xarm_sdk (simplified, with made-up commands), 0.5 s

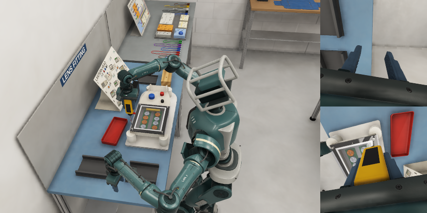R 499 4 293, 0 -1 -100, 99 15 0, 42. L 399 416 175, 1 -1 -100, 5 100 -1, 50. Base. Camera -33 1051 1364, 23 -70 -68, -95 -30 -2
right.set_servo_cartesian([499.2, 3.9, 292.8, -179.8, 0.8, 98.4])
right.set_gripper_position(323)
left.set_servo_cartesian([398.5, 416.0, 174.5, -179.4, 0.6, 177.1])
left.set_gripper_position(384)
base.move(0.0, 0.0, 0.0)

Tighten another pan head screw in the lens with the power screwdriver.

right.set_servo_cartesian([498.8, 6.3, 284.9, -179.9, 0.6, 98.4])
right.set_gripper_position(246)
left.set_servo_cartesian([398.6, 415.5, 174.5, -179.4, 0.6, 177.1])
